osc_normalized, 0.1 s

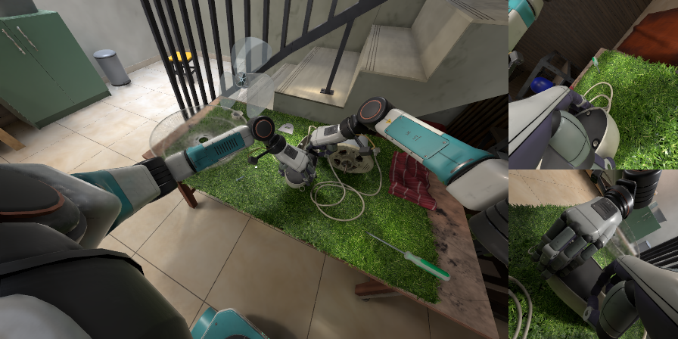R 656 87 104, 17 2 -99, -26 96 -3, 0, tips 18 40 104, 20 53 102, 7 32 76, -8 29 69, -17 31 60. L 553 115 67, 19 -16 -97, -6 98 -17, 80, tips 14 -1 122, 21 -95 121, 3 -99 124, -13 -106 119, -28 -93 102. Camera 175 42 544, 53 35 -77, 55 -84 0

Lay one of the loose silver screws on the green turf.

[-0.004, 0.004, 0.009, 0.000, 0.000, 0.000, 1.00, 0.000, 0.000, 0.000, 0.000, 0.000, 0.000, 0.000, 0.000, 0.000, 0.000, 0.000, 0.000, 0.000, 0.000, 0.000, 0.000, 0.000, 0.000, 0.000, 0.000, 0.000, -0.41, 0.000, 0.000, 0.000, 0.000, 0.000, 0.000, 0.000, 0.000, 0.000, 0.000, 0.000, 0.000, 0.000, 0.000, 0.000]
